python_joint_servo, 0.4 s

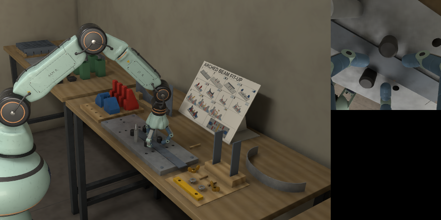R joints 17 38 91 11 48 66, 508 -137 896, -2 11 -99, -1 -99 -11, 52, tips 0 -35 137, 29 17 137, -30 17 137. Torso joints 282. Base. Camera -334 -1382 1706, 53 75 -40, 82 -57 4
arm.servo_j([0.303, 0.662, 1.580, 0.193, 0.836, 1.148])
arm.gripper.move(0.052)
arm.move_thumb(0.000, -0.035, 0.137)
arm.move_index(0.029, 0.017, 0.137)
arm.move_middle(-0.030, 0.017, 0.137)
torso.move(0.282)
base.move(0.000, 0.000, 0.000)

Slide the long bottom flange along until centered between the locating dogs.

arm.servo_j([0.365, 0.662, 1.504, 0.181, 0.909, 0.904])
arm.gripper.move(0.056)
arm.move_index(0.032, 0.019, 0.138)
arm.move_middle(-0.032, 0.018, 0.138)
